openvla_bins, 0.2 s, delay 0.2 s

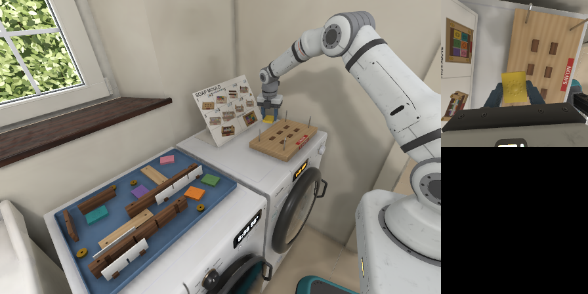R 250 -151 1020, 16 73 66, 87 21 -45, 49. Base. Camera 1424, -7 -84 -54

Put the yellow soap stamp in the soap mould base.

156 123 141 130 141 135 92 128 128 128
